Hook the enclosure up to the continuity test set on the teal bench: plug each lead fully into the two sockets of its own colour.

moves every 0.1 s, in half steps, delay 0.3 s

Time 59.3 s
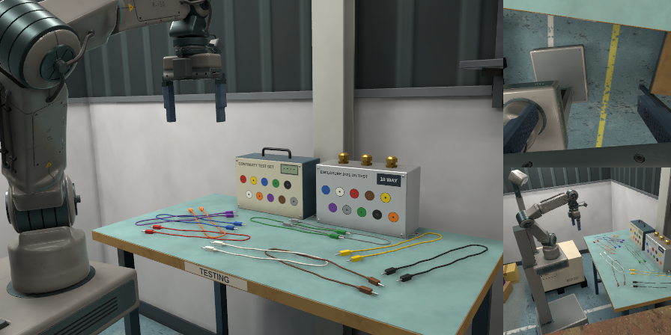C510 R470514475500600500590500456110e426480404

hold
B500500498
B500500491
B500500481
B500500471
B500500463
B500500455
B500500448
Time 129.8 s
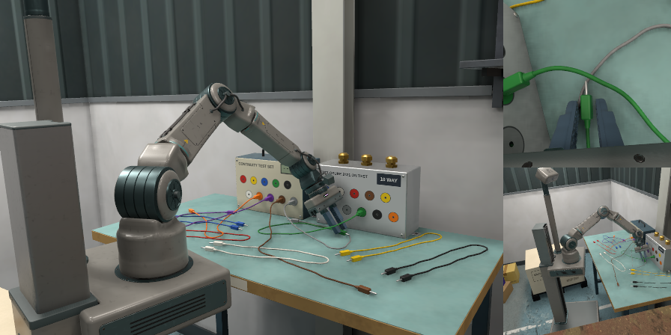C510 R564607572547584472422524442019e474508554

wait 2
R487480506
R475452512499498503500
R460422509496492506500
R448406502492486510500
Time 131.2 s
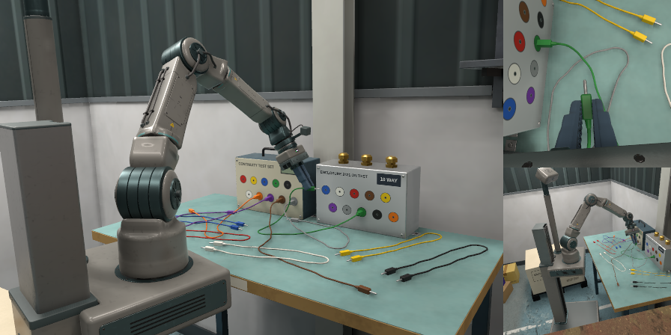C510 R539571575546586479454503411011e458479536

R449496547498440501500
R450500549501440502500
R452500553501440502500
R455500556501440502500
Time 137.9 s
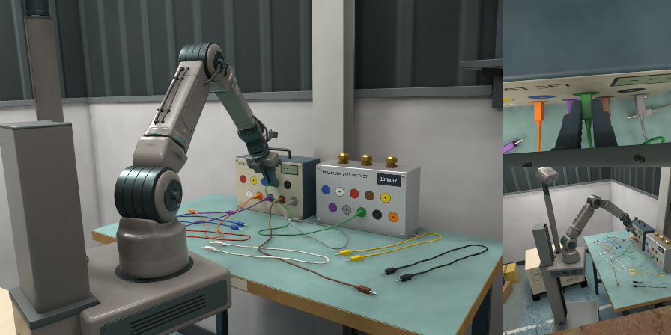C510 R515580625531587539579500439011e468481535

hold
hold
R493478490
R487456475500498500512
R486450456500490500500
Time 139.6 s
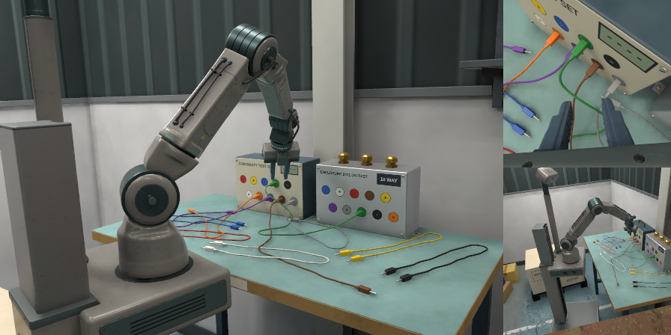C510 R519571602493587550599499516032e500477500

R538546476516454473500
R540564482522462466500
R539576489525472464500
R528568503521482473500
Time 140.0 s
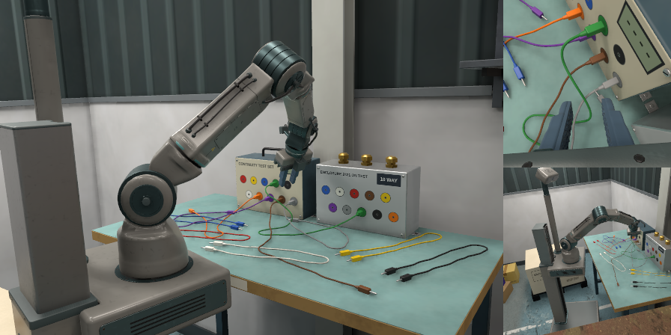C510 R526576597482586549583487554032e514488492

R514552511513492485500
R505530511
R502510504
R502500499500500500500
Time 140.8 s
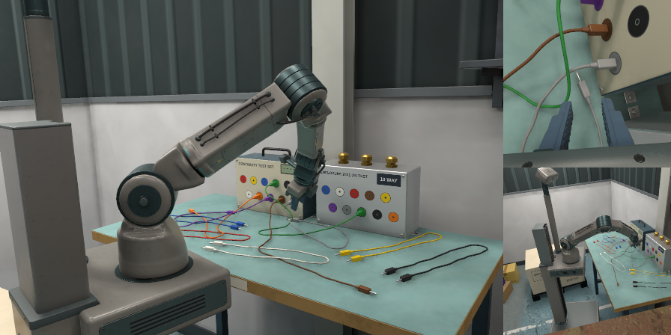C510 R533593597490579560565459564032e524501488

R493550532500506500500
R492556536500506500500
R496548530
R499538522
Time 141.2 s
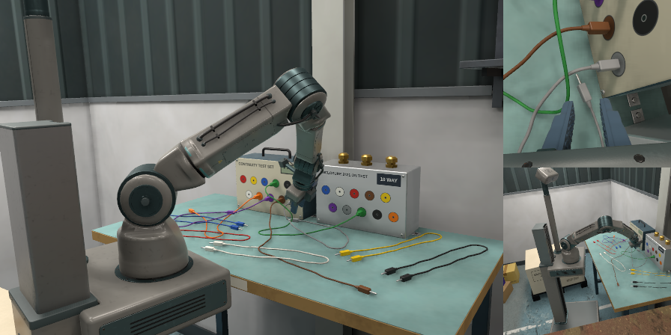C510 R533598600491579561567459562028e525503491

R501522511499502498500
hold
R501510506500500500472
hold
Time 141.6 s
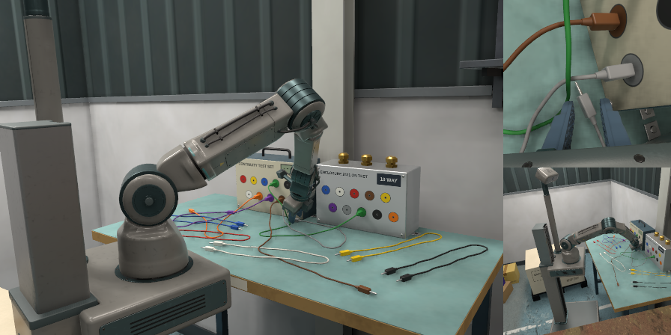C510 R531607606492579561568459561028e525508500

hold
R498512501
hold
hold
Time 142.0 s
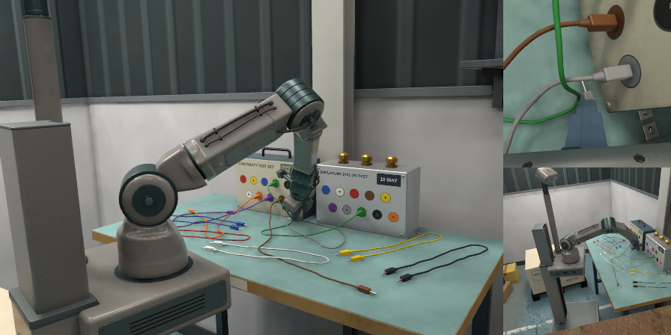C510 R532606607493579561568459561000e525508501

R501494493495500502500
R502478486494500505500
R505468482492500510500
R505470478489500514527
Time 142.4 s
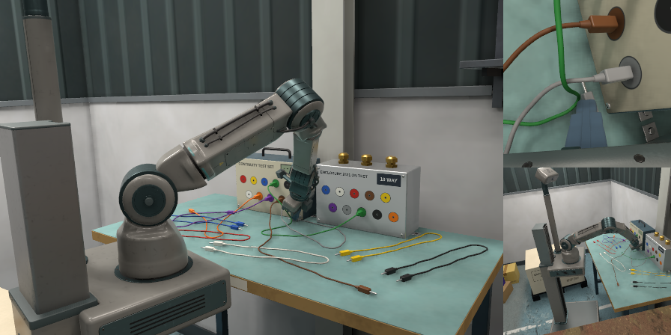C510 R531606606493579561568459561000e525508501

R503482488
R501494497497500503500
R498498501
hold
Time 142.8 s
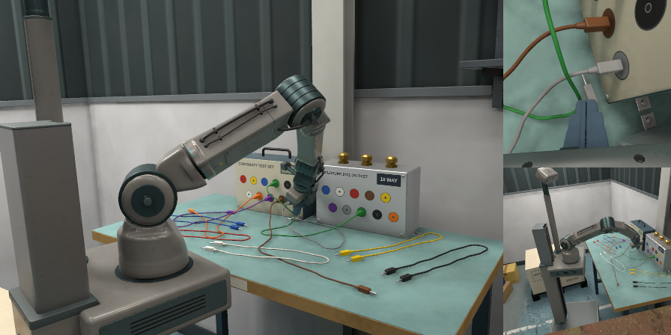C510 R533601603487582556571468563015e525506497

hold
R508482483500506500473
R513466470500516500500
R513460466497530503500
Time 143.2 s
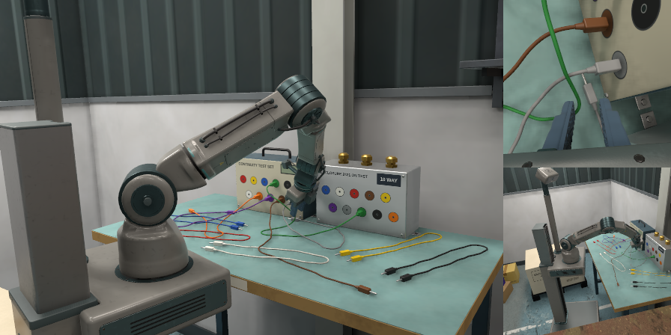C510 R533600603487582555571469563027e525506497

R512464473495544509500
R507476486494552511500
R503486492495554513500
R500490496495554513500
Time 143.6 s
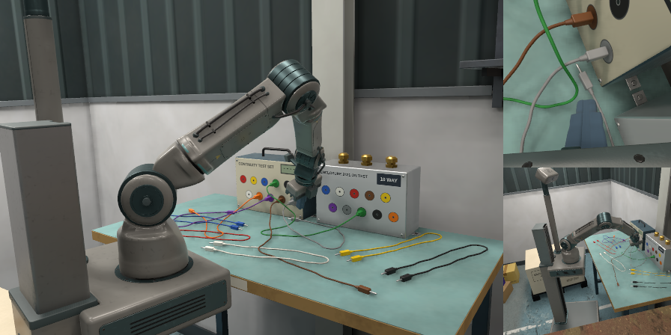C510 R535594597495583556581471551000e521498494

R501490497495554513500
R502492499498554514500
R503498503500554513500
R507506510501554513500
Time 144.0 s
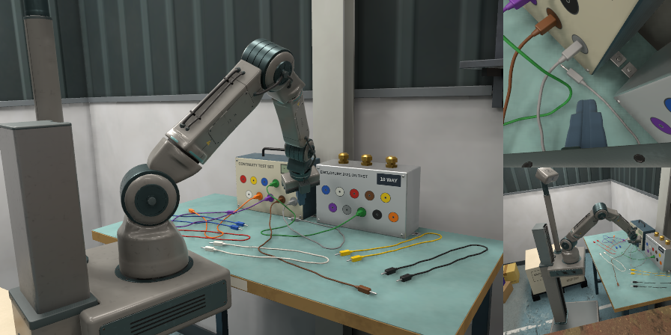C510 R536590595509585552597481514000e508485501

R508512518503554512500
R511520524504554514500
R512524527505552511500
R518526529503542507500
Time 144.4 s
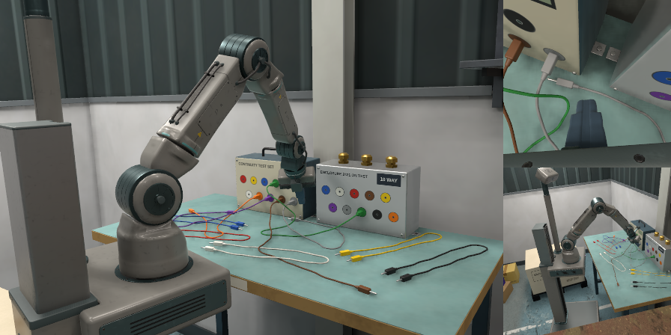C510 R537590597520586547596492473000e495480512

R517522527502528504500
R513514514500514500500
hold
hold
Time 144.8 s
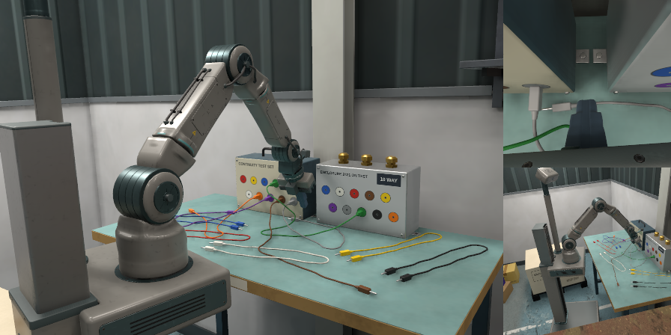C510 R540595603529587541581500442000e486483527

hold
hold
R500500500
R503508503504500498500
R510524507506500495500
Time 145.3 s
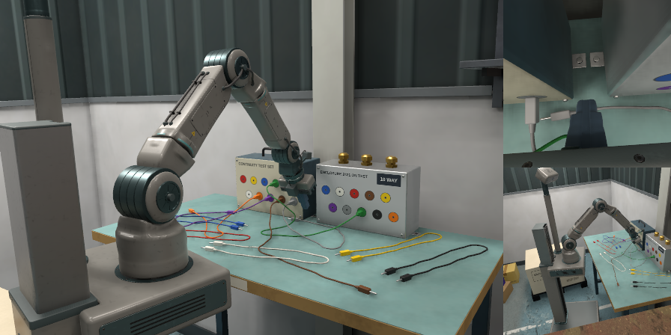C510 R541596604531587539579500439000e484485531

R513538509510500493500
R512542512512500492500
R510538508508500494500
R506532504503500497500
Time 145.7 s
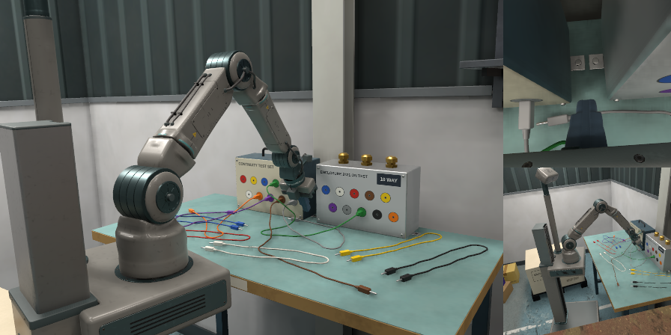C510 R542600605533584542579500439000e485487532

R498520490
R488508473
R485500458
R489498452
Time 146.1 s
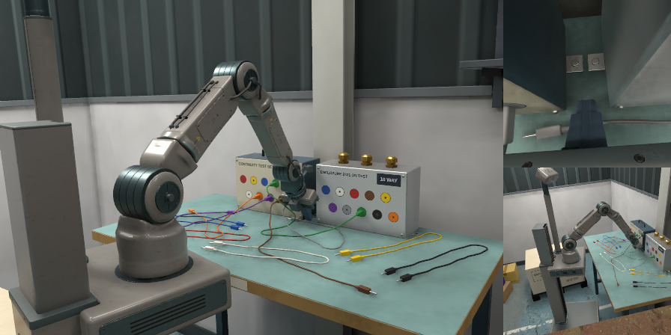C510 R544607607536581546579500439000e489493535

R495500450
R499500445
R501500449
R502500455
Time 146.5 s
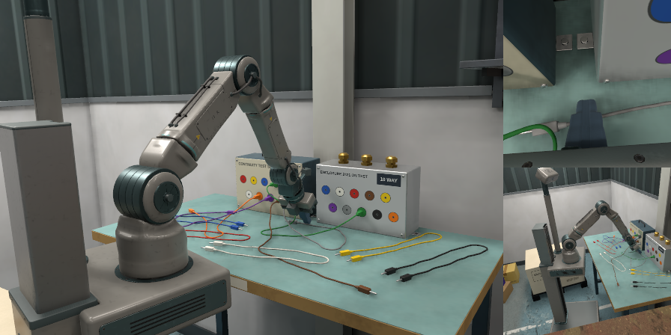C510 R542608597536581546579500439000e490489531

R505488472500498500524
R507468497500494500500
R504452509495480504500
R493440508490460507500
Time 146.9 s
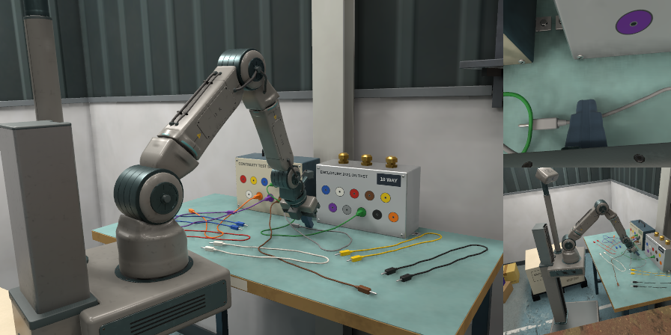C510 R542608587536581546579500439000e493486524

R488438499490452507500
R490444498491458504500
R494462501493472503500
R496484502496486502500
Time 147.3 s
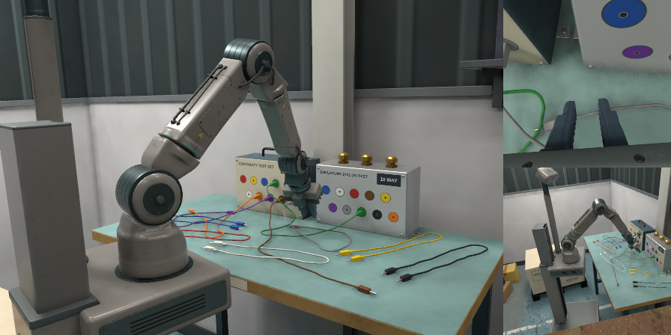C510 R542597588524584548590500457024e498482512

hold
hold
hold
R492498497501478502505
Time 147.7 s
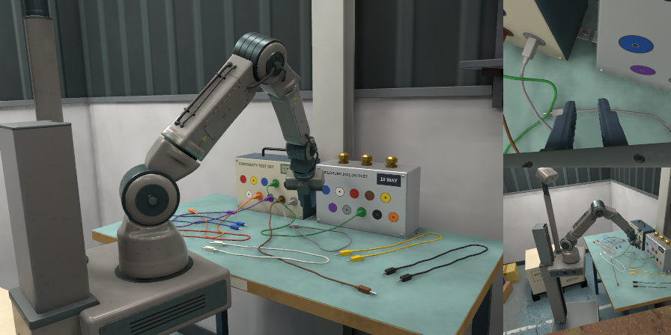C510 R541590588514587548596499473024e504481500

R487496495501454502500
R489494490502444499500
R487494491502440499500
R484496494500438500500
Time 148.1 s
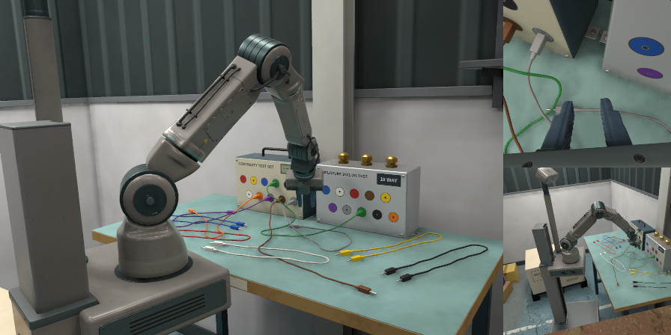C510 R539590587508587549599500484029e507483498

R489498494500438500500
R493504499502438499500
R497510503503438501500
R501514506500438500500
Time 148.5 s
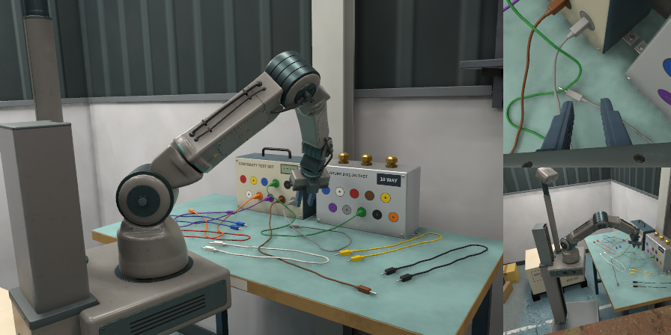C510 R536589585486587547595500530029e520494485

R501516506500440500500
R498514505500446500500
R502512504500456500500
R501506502500476500500
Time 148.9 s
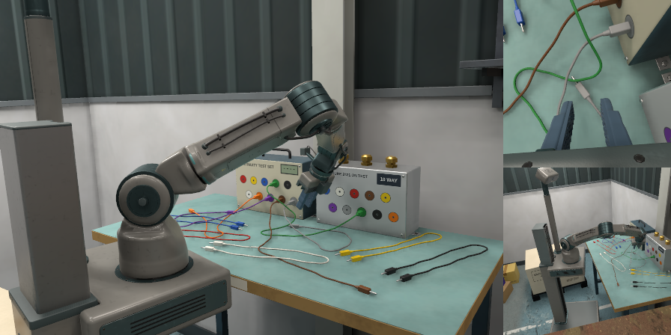C510 R536592586465587536571500570029e529509485

R498502501500492500500
hold
hold
R494520505500500500497
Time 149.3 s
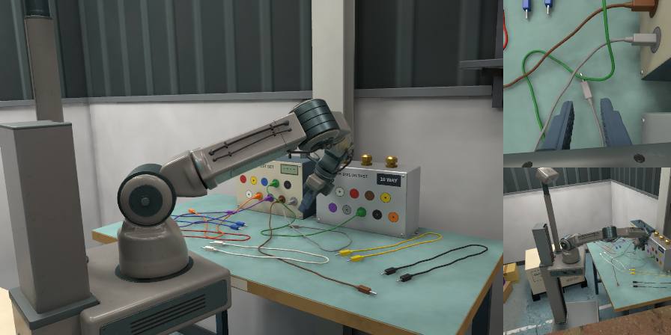C510 R536594587457586525551500586029e532519492

R486538508500498500500
R482552513
R480556514500498500500
R483550512
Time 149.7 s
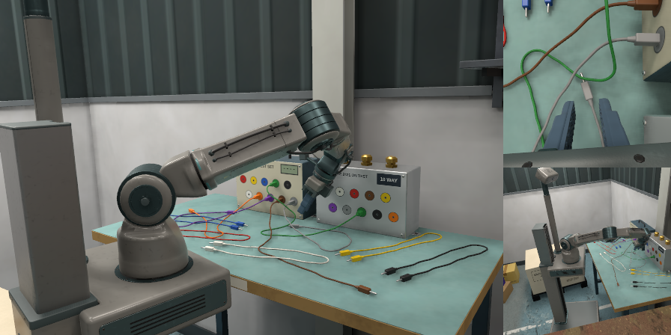C510 R535596587457586525550500587026e532519493

R486538508e505524506
R491520504
hold
hold
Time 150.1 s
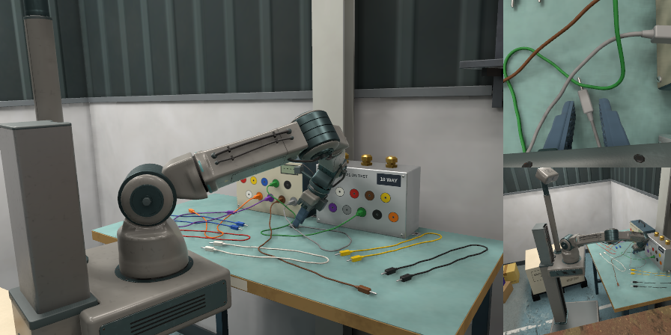C510 R531607590456586525549500587026e533525496

R500500500500498500474
hold
hold
hold
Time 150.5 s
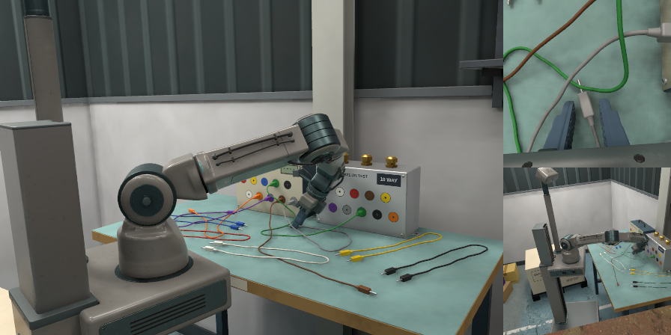C510 R531609590456586525549500587026e533527497

hold
hold
R519488489500502500500
R540472477
R546450470500506500500
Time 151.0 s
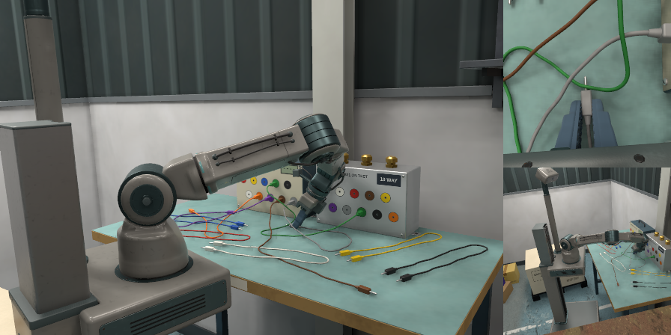C510 R531609590456586524548500588011e533527497

R541436470500512500500
R530428475500520500500
R521428479500526500500
R519428483500538500500
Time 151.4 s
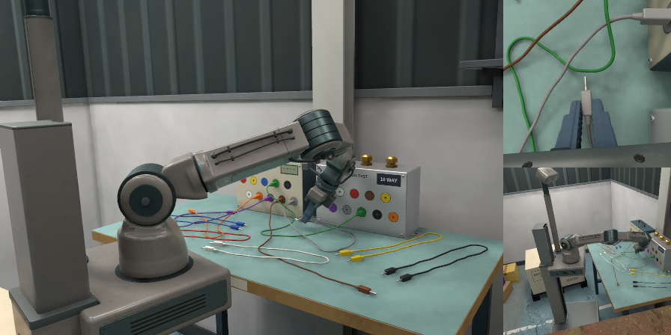C510 R539601586457586526551500586011e534524493

R519430485498552501500
R520444486498558501500e471434456
R519462489500558500500e468440464
R520478491500558500500
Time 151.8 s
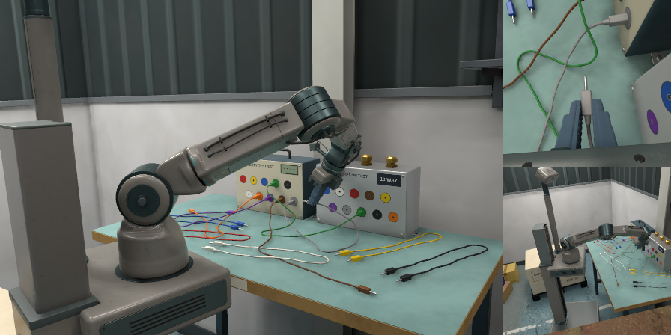C510 R544585581465587536571500570011e531512484

R518488492500558500500
R515494495500558500500
R517498494500558500500
R517500494500558500500
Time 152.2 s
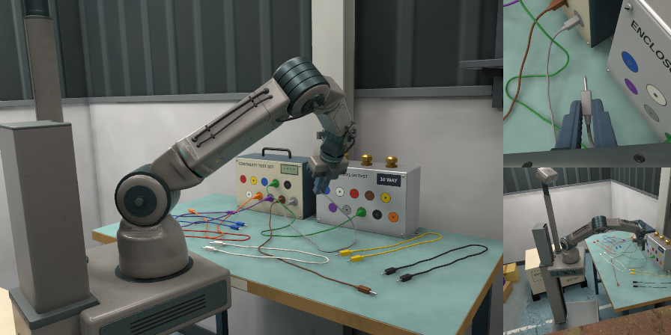C510 R548578579484587547595500532011e524498477

R520502491500558500500
R524502489498558501500
R527502488498558501500
R538508487500556500500
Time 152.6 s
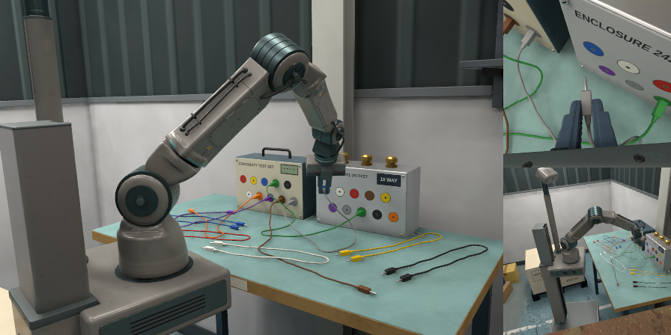C510 R552578578506586550599500488011e514485480

R544522486500548500500
R536550492500532500500
R520576500498516501500
R508570503
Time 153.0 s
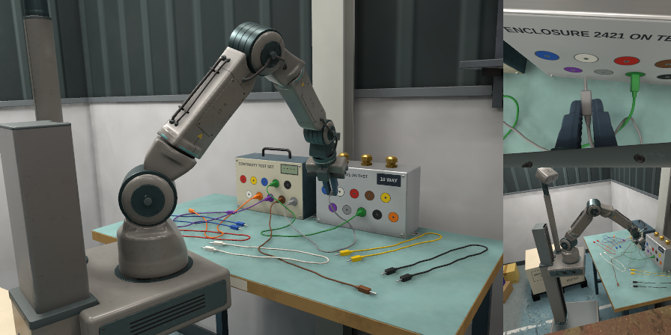C510 R559579575526586543586500448011e503477491

R503550503
R500526500
hold
hold
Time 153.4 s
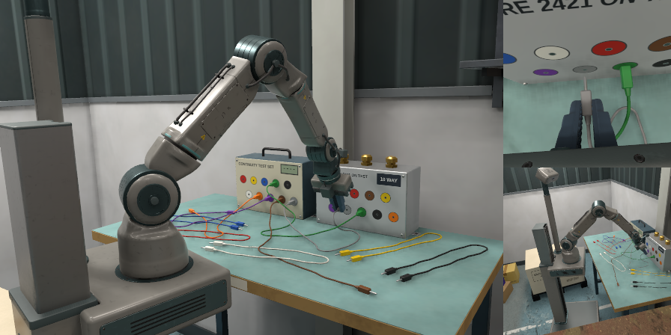C510 R564592575530587540579500439011e504482502

hold
R503496501
R507492506499500498500
R509498511
R511504515
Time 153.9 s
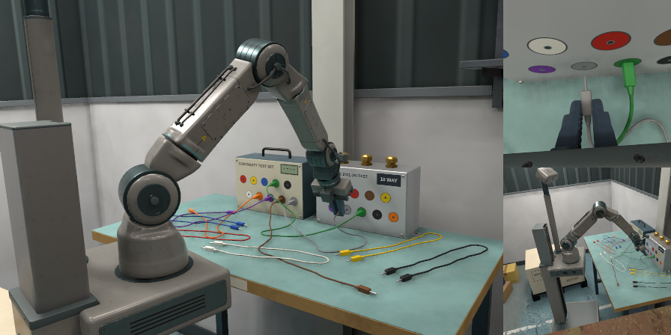C510 R564595575530587540579500439011e505483503

R510504513
R509500511
hold
R503500503
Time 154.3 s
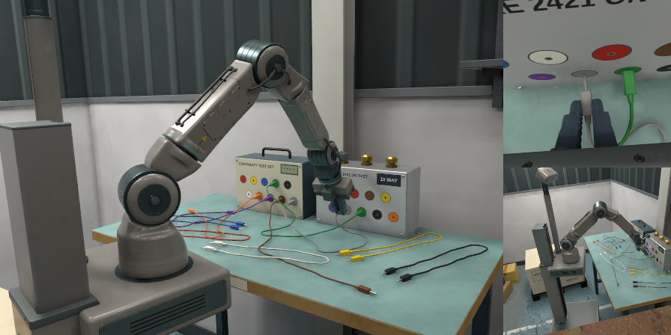C510 R565594577531587539579499439011e506485505

hold
hold
R509500511
R515500519
R519500522
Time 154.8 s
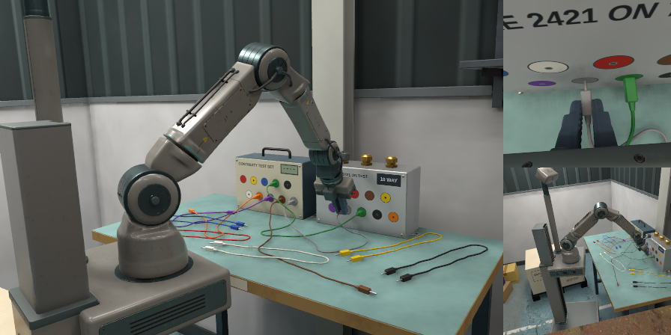C510 R566594579530587539579500439011e507486505

R519500522502500499500
R519500522
hold
hold
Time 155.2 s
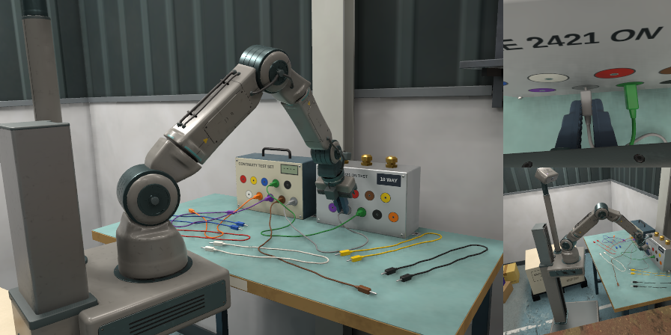C510 R568594580530587538579500439011e507487506

R505500506
R499498498
R498498496
hold
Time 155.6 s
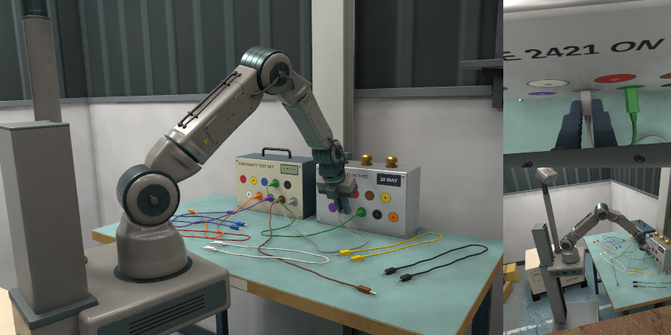C510 R568594581529588538579500439011e508488507

hold
R499498498500500500510
R500498500500500500509
hold
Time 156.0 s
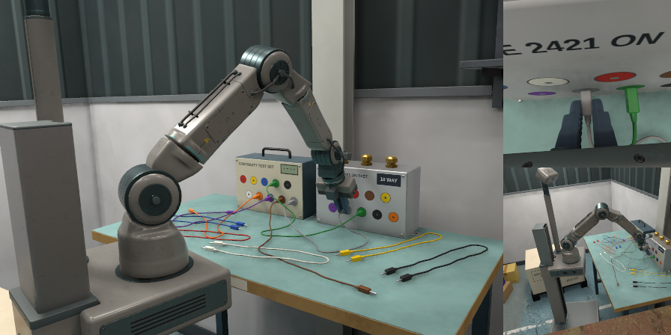C510 R568594581530587539579500439011e507487506

hold
hold
hold
hold
R492474488
